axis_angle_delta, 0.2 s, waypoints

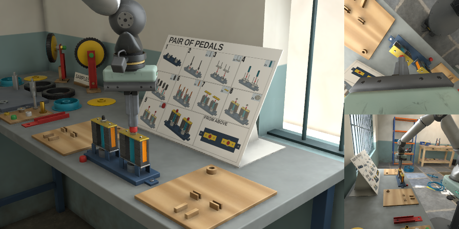R 487 -272 892, 1 0 -100, -70 71 -1, 0. Camera -54 -1015 1196, 63 71 -30, 75 -67 -1

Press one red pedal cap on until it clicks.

position: 0.0 0.0 -1.1; rotation: 0.14 0.97 -0.17 1.0
